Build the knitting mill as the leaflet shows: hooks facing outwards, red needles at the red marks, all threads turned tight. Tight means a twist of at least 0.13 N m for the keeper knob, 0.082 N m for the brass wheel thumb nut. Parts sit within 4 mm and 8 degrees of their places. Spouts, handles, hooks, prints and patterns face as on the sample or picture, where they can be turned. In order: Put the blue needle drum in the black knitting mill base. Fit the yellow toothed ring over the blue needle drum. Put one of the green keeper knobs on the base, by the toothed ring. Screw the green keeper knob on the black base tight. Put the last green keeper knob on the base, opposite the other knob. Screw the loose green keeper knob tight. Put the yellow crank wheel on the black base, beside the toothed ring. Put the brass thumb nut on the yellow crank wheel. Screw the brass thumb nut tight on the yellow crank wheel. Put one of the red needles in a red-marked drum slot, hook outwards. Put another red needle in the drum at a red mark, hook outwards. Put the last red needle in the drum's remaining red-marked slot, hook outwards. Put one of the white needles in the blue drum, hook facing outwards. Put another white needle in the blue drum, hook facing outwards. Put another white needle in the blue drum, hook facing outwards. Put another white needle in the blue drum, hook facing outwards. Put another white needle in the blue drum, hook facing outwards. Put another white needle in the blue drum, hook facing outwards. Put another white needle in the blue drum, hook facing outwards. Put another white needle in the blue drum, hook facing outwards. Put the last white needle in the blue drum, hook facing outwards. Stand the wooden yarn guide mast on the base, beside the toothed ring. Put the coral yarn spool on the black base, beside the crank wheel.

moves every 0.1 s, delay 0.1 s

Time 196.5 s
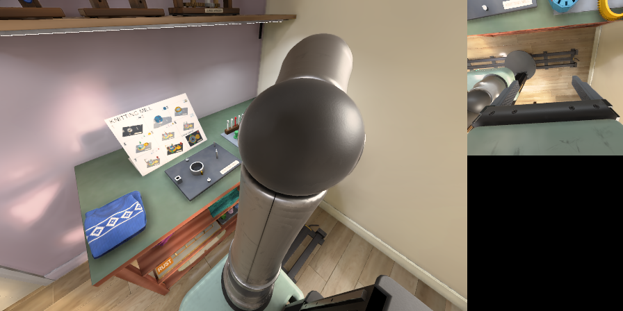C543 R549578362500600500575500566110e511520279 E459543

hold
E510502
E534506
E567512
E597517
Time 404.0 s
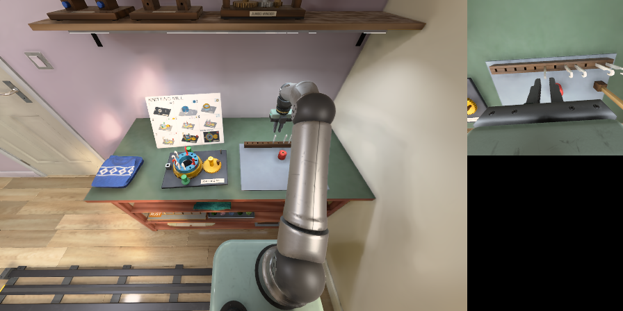C550 R559646420500600500600500504017e548557335 E500550

R499500500
hold
hold
R500506500
R499513500
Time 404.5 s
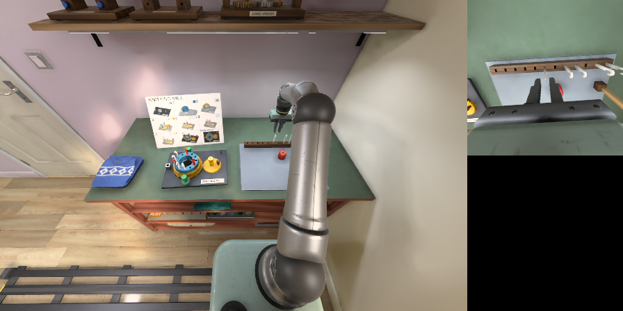C550 R558646420500600500600500504017e548557335 E500550

R499518500
R500520501
R500518500
R500513500
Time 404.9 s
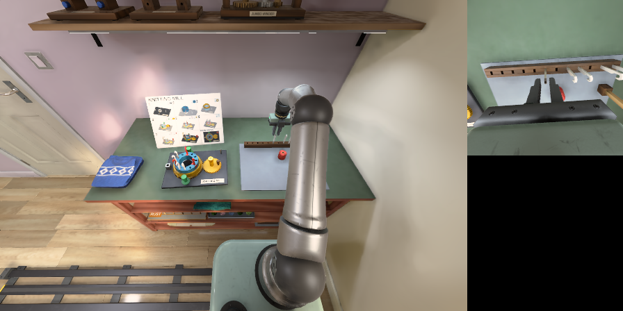C550 R558653420500600500600500504017e548560337 E500550

R500507500
hold
hold
R500499500500500500483
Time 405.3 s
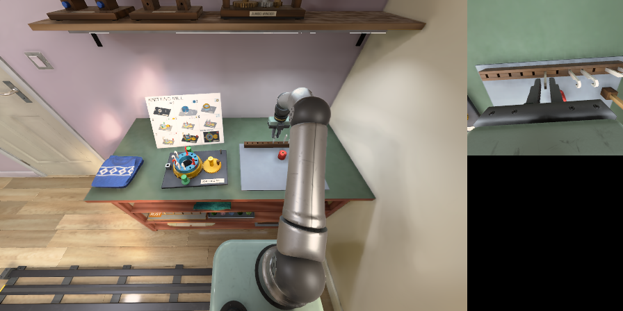C550 R558657420500600500600500504017e548561338 E500550

R500500500
hold
hold
hold
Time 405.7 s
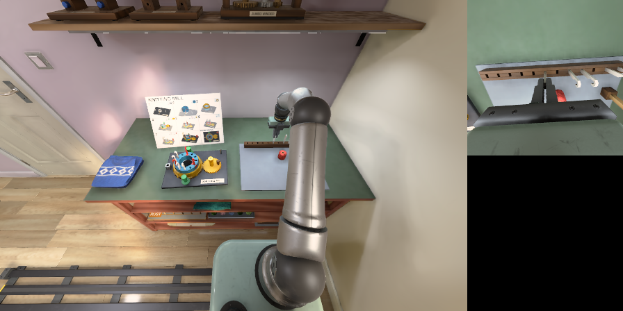C550 R558657420500600500600500504004e548561338 E500550

hold
R500489500
R499476500
R495461499500497500500
R490453498500492500500
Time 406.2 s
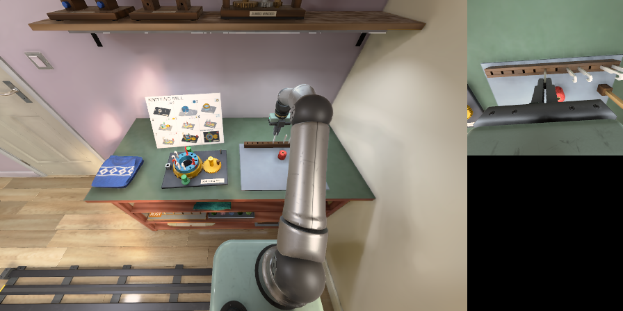C550 R558650420500600500600500504004e548559337 E500550

R478457495500482500500
R468469492500474500500
R463482491500470500500
R463491491500470500500
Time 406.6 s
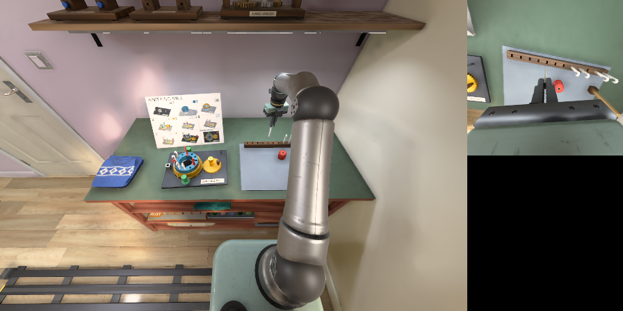C550 R547633417500600500594500534004e545551331 E500550

R462495491499470500500
R461496491499469500500
R463496491500469500500
R463496491500470500500
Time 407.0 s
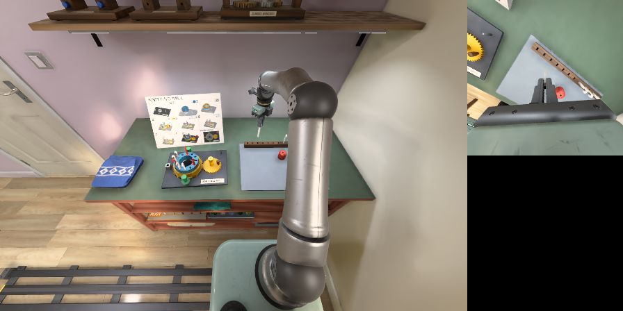C550 R530631413500600500568500573004e540547327 E500550

R462496491500470500500
R462497491500470500500
R462496491500470501500
R462496492500469501500
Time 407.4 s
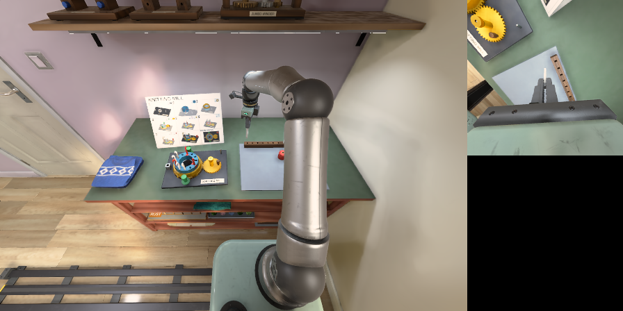C550 R514629409500600500528500596004e537545326 E500550

R463496491500469500500
R463496491500470500500
R462496491500470500500
R462497491500470500500
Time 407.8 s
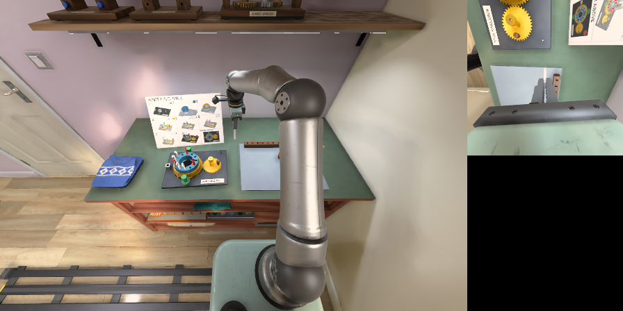C550 R497627405500600500481500598004e533544325 E500550

R462496491500469500500
R463496491500469501500
R463496492500470501500
R462496492500470500500
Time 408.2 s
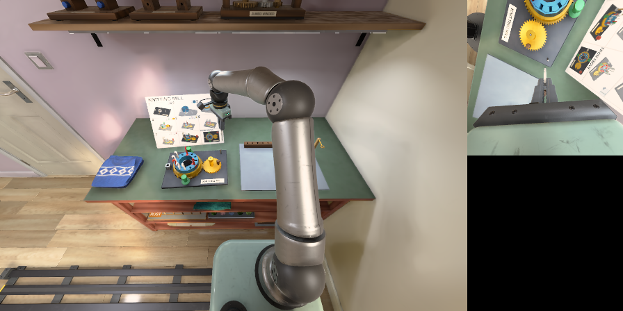C550 R480626401500600500438500578004e528546326 E500550

R462496491500470500500
R462497490500469500500
R462496491500469500500
R462496492501470500500
